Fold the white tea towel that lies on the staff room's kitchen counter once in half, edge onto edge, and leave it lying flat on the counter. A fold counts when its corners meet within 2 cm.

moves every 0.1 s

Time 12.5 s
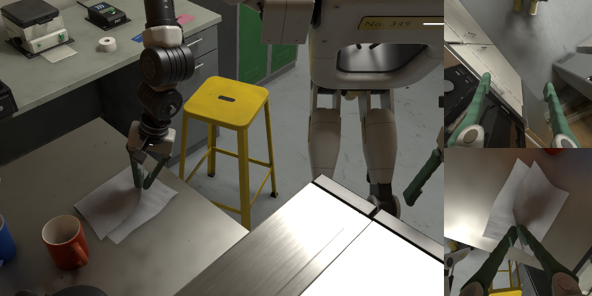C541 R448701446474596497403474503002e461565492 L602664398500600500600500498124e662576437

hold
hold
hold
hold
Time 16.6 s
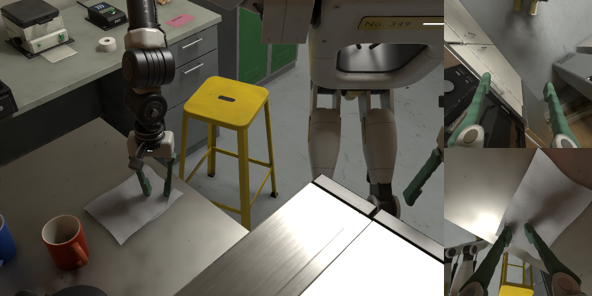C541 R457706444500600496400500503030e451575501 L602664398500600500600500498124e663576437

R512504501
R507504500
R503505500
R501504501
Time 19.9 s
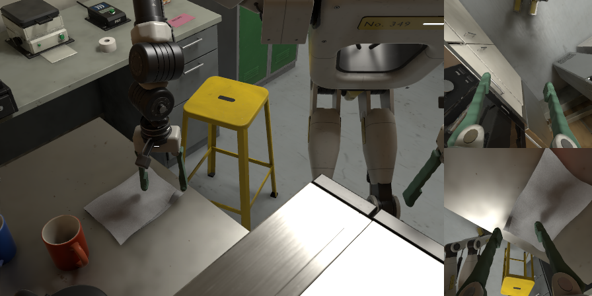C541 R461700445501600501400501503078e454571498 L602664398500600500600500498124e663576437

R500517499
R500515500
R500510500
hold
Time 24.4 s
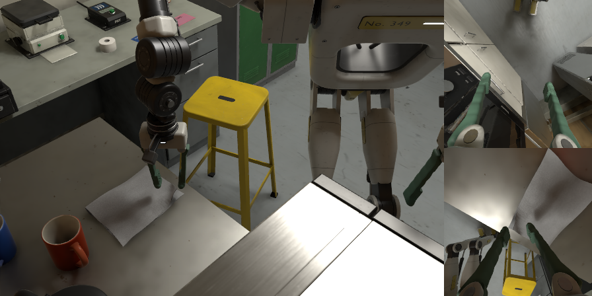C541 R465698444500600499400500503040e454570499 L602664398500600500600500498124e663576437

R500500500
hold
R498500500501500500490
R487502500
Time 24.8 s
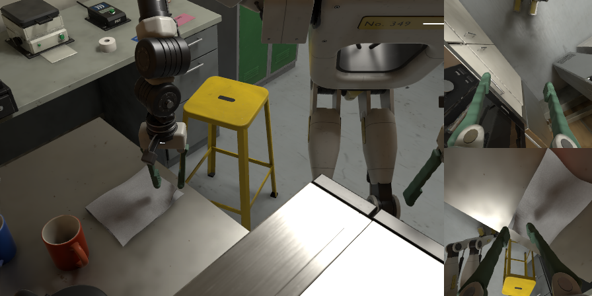C541 R464698444500600500400500503040e455569499 L602664398500600500600500498124e663576437

R478506500
R482512500
R494516500
R505514501
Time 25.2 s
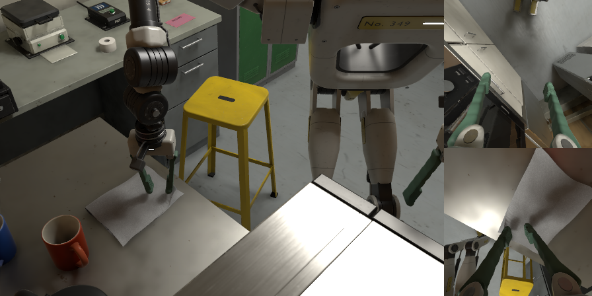C541 R458704444501600501400501503030e453573498 L602664398500600500600500498124e663576437

R512510501
R514507501
R512506502
R507506501
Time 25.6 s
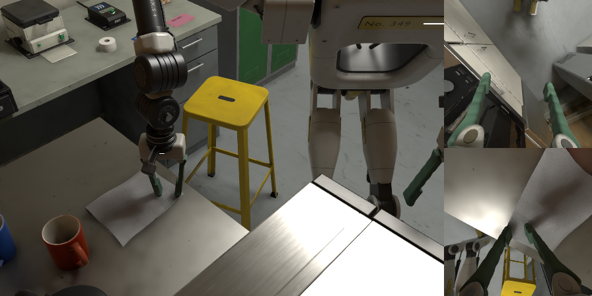C541 R463707445500600501400500503030e452575496 L602664398500600500600500498124e663576437

R504506500
R501504500
hold
hold
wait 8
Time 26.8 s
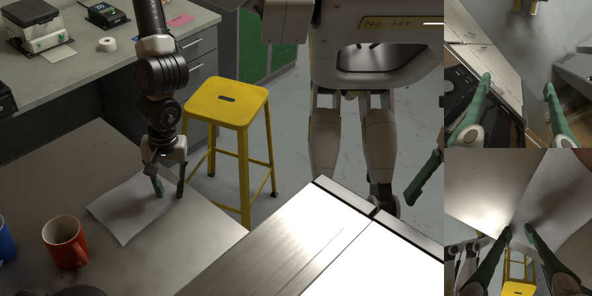C541 R464708445500600500400500503030e452575495 L602664398500600500600500498124e663576437

R500501500e502498499
R500494500
R501484501500500500531
R504474503
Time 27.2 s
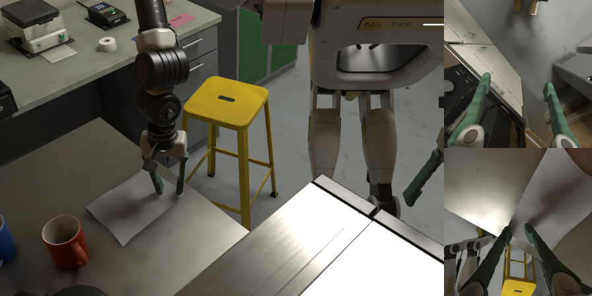C541 R464703445500600500400500503034e453573497 L602664398500600500600500498124e663577437

R506468507500500500540
R507465509500500500540
R507465509500500500540
R507466509501500500540
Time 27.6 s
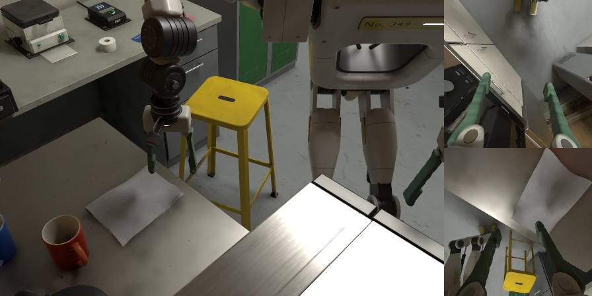C541 R467690448500600499400500503082e457564506 L602664398500600500600500498124e663577437

R507469508501500500540
R505481505501500500528
R502493502
hold
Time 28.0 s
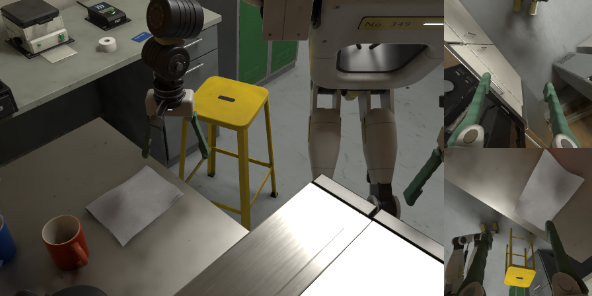C541 R469681451500600500400500503124e460559511 L602664398500600500600500498124e663577437

R499501499
hold
hold
hold
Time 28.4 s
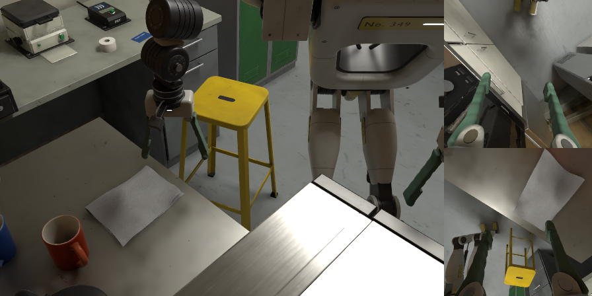C541 R469681451500600500400500503124e460559511 L602664398500600500600500498124e663577437

hold
hold
hold
hold
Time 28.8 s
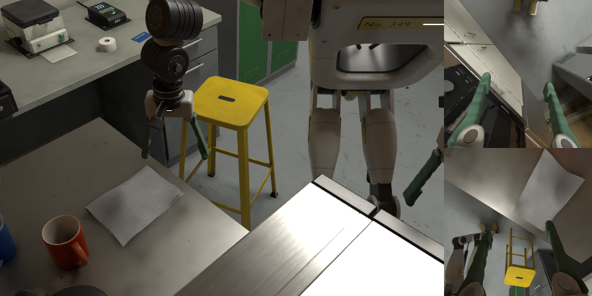C541 R469681451500600501400500503124e460559511 L602664398500600500600500498124e663577437

hold
hold
hold
hold
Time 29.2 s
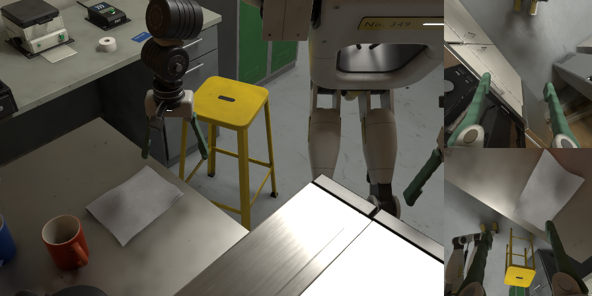C541 R469681451500600501400500503124e460559511 L602664398500600500600500498124e663577437

done
